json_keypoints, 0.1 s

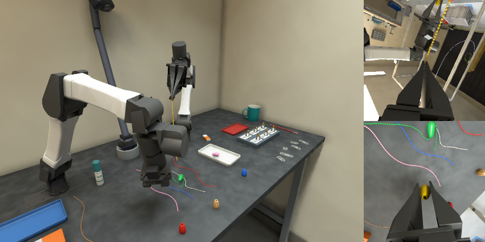R 357 -39 106, -10 22 -97, 70 71 9, 19. L 218 110 304, 62 -72 -31, 71 68 -16, 3. Camera 786 -318 476, -72 60 -36, 64 76 -2
{"right": {"points": [368.7, -65.5, 221.8, 343.1, -52.5, 103.7, 370.2, -24.7, 107.4]}, "left": {"points": [144.0, 196.2, 342.0, 226.2, 117.5, 302.4, 210.1, 102.1, 306.0]}}

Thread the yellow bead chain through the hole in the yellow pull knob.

{"right": {"points": [372.8, -59.2, 223.3, 345.1, -45.3, 105.9, 371.9, -19.9, 108.4]}, "left": {"points": [163.1, 170.9, 354.6, 245.9, 84.5, 341.2, 228.8, 70.6, 343.0]}}
